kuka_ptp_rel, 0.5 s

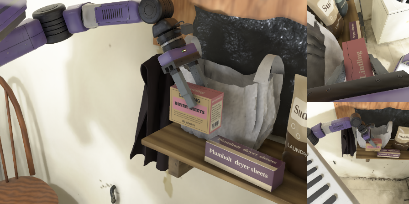R joints 42 103 81 80 72 66 12, 303 -678 163, -39 -41 -82, -71 71 -2, 59. Torso joints 567. Camera -670 -472 570, 92 -8 -39, -8 -100 2

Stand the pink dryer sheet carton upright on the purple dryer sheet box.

PTP_REL {A1 18.43, A2 -0.71, A3 2.26, A4 -23.24, A5 -0.13, A6 2.53, A7 6.87}
GRIP(56.7)
